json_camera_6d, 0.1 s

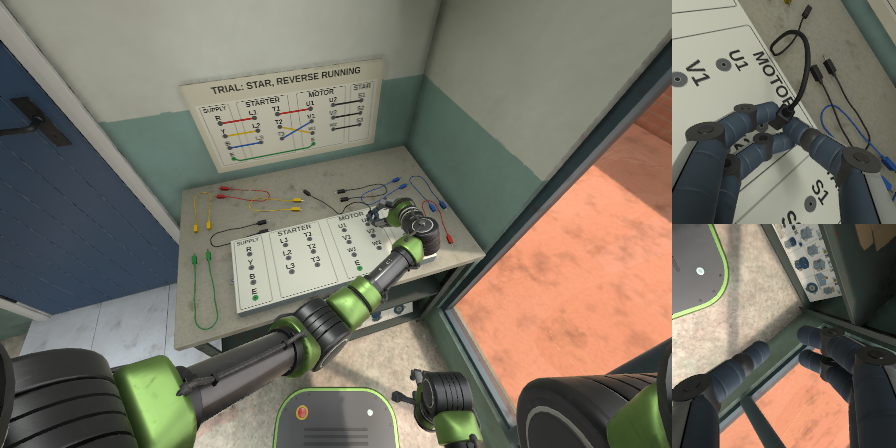R 222 448 734, 7 20 98, 16 -97 19, 23, tips 0 -21 146, 12 19 146, -12 19 146. L 123 -33 867, -54 0 84, 36 -90 23, 0, tips 0 8 144, 12 -13 147, -12 4 141. Base. Head 0 53. Camera 1551, 0 -60 -80
{"right": {"position": [0.222, 0.448, 0.734], "rotation": [-0.985, -0.141, 0.096, 0.157, -0.969, 0.191], "gripper": 0.023, "thumb": [0.000, -0.021, 0.146], "index": [0.012, 0.019, 0.146], "middle": [-0.012, 0.019, 0.146]}, "left": {"position": [0.123, -0.033, 0.867], "rotation": [-0.763, -0.427, -0.486, 0.359, -0.904, 0.231], "gripper": 0.000, "thumb": [0.000, 0.008, 0.144], "index": [0.012, -0.013, 0.147], "middle": [-0.012, 0.004, 0.141]}, "base": [0.000, 0.000, 0.000], "head": [0.000, 0.921]}

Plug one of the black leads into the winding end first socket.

{"right": {"position": [0.221, 0.447, 0.734], "rotation": [-0.985, -0.141, 0.096, 0.157, -0.969, 0.190], "gripper": 0.023, "thumb": [0.000, -0.021, 0.145], "index": [0.012, 0.020, 0.146], "middle": [-0.012, 0.020, 0.146]}, "left": {"position": [0.124, -0.024, 0.869], "rotation": [-0.742, -0.458, -0.490, 0.386, -0.889, 0.247], "gripper": 0.000, "thumb": [0.000, -0.001, 0.141], "index": [0.012, 0.008, 0.137], "middle": [-0.012, 0.004, 0.142]}, "base": [0.000, 0.000, 0.000], "head": [0.000, 0.921]}
